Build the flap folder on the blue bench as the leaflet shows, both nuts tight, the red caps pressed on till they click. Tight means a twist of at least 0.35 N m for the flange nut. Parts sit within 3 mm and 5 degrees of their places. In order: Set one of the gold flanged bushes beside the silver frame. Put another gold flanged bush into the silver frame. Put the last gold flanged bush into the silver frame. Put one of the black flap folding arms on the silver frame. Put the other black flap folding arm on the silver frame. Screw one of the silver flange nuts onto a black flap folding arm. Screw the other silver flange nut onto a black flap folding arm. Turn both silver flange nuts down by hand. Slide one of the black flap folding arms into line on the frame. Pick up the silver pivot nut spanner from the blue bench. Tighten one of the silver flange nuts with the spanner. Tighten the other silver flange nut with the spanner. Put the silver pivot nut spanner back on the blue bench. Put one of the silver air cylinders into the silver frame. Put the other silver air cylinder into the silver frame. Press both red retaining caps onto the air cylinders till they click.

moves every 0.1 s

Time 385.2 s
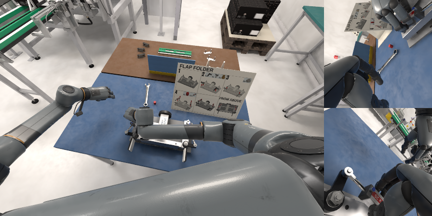C558 R460664333508598520412497547019t517528623i525565625m506564624r486543556e566607292 L421651365496587550404511473018t517478624i526430625m506456575r487460566e388586255 E488558

R500504500
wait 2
Rt501515496i499491497m500492497
Rt500499500i500499500m500499500
Ri500501500m500501500
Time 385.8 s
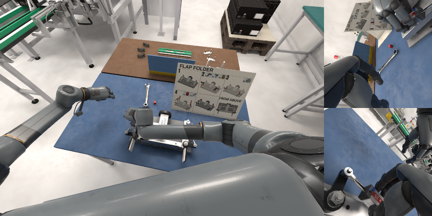C558 R460665333508598521412497547020t517527623i525565625m506564625r486543556e565607292 L421651365496587550404511473018t517478624i526430625m506456575r487460566e388586255 E488558

Rt500499500i500502500m500502500
Rt500499500i500502500m500502500
Rt500498500i500502500m500502500
Rt500492500i501508500m500508500r500498504
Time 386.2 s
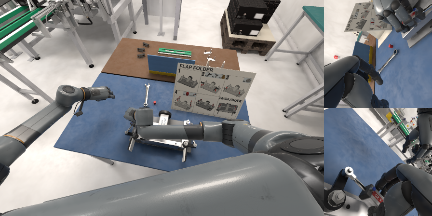C558 R460665333508598520412497547027t517524623i525569625m506568625r486543556e565607292 L421651365496587550404511473018t517478624i526430625m506456575r487460566e388586255 E488558

Rt500493500m500508500r500497506
Rr500498507
Rr500499506
Rr500500504
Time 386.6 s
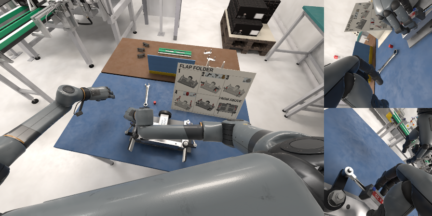C558 R460665333508598520412497547040t517518623i526575625m506575625r487540565e565607292 L421651365496587550404511473018t517478624i526430625m506456575r487460566e388586255 E488558

Rr500500503
R500496500
R500490500
R500482500
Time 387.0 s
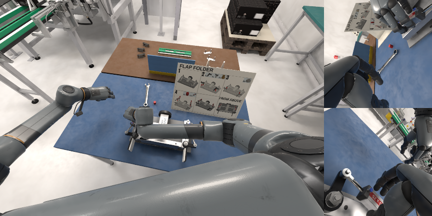C558 R460662333508598521412497547040t517518623i526575625m506575625r487540567e566607292 L421651365496587550404511473018t517478624i526430625m506456575r487460566e388586255 E488558

R500476500
R500476500
R500481500
R500488500e502496505
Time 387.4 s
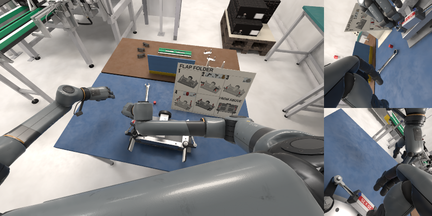C558 R460653333508598521412497547040t517518623i526575625m506575625r487540567e567605294 L420651365496587550404511473018t517478624i526430625m506456575r487460566e388586255 E488558

Re501497504
hold
hold
R500500499
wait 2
R499500499
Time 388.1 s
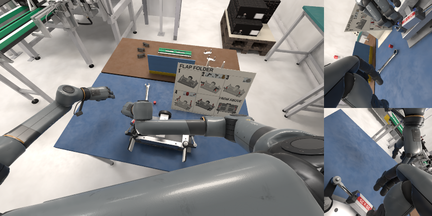C558 R460652333508598521412497547040t517518623i526575625m506575625r487540567e567605295 L421651365496587550404511473018t517478624i526430625m506456575r487460566e388586255 E488558

hold
R500500499
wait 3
Rt500497501i501504501m500496498
Rt499488502i501514502m500483487
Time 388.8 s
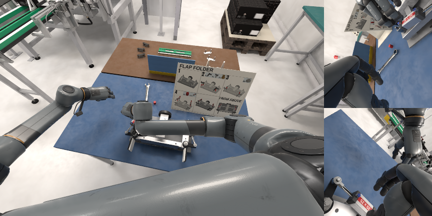C558 R460652332508598520412497547040t517518623i526576625m506575625r487540567e567605295 L420651365496587550404511473018t517478624i526430625m506456575r487460566e388586255 E488558

Rt500477500i502523500m500471468
Rt500475498i502523498m500476460
Rt501482497i502515497m500488467
Rm500497487
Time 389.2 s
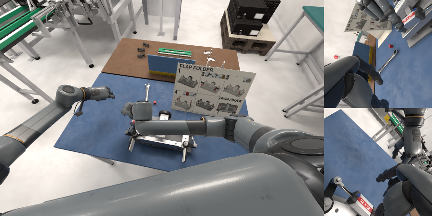C558 R460652332508598520412497547066t517490623i529603624m506544582r487540567e567605295 L420651365496587550404511473018t517478624i526430625m506456575r487460566e388586255 E488558

Rm500499494
Rm500500497
Rt500502501
R506499499500501500500t499512501i499494501
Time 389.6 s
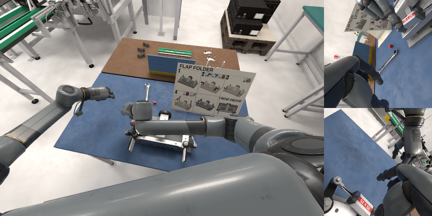C558 R460652332508598520412497547069t517488622i529605624m506544576r487540567e567605295 L421651365496587550404511473018t517478624i526430625m506456575r487460566e388586255 E488558

R516499498500502500500t500511501i499489501
R530499496501503500500t500512501i499488501
R542498495501504500500i499488500
R550498494501505500500i499488500
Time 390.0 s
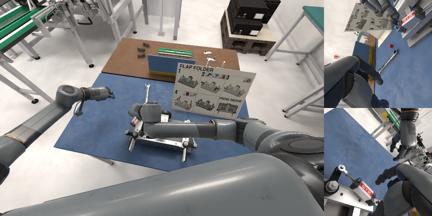C558 R472652331509597521414497551047t517503625i528591625m506544575r487540567e578604291 L421651365496587550404511473018t517478624i526430625m506456575r487460566e388586255 E488558

R554498493501505499500t500503498i499489500e546487481
R555498493501505499500t500508499i499488500e547482480
R555498493501505499500t500510500i499488500 L500500500
R555499493501505499500t500511500i500495500
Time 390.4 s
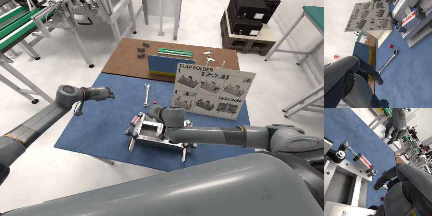C558 R492651328510597522418496557035t517508624i526577625m506544575r487540567e597597281 L420651365496587550404511473018t517478624i526430625m506456575r487460566e388586255 E488558

R554498494501505499500t500510500i500495500
R555498493501505499500t500508500
R555498493502506499500t500503500i499492499m500500499e535462474
R554499494502506499500t501521495i498476492m500500497r500500498
